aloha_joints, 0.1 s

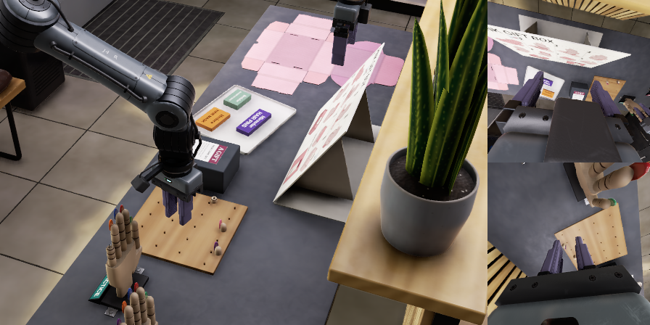R joints 47 77 -77 93 -61 -10 28, 362 -508 180, 0 0 -100, -96 27 0, 27. L joints 44 -20 -25 66 10 -114 22, 575 -54 377, 0 0 -100, 0 -100 0, 94. Torso joints 629. Base. Camera 821 -1441 1163, -25 73 -63, 94 35 3
[0.775, -0.348, -0.433, 1.156, 0.175, -1.994, 0.384, 1.00, 0.827, 1.346, -1.350, 1.628, -1.070, -0.175, 0.492, 0.29, 0.629, 0.000, 0.000, 0.000]

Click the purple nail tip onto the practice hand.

[0.775, -0.348, -0.432, 1.156, 0.175, -1.994, 0.384, 1.00, 0.803, 1.208, -1.352, 1.529, -1.047, -0.225, 0.590, 0.29, 0.629, 0.000, 0.000, 0.000]
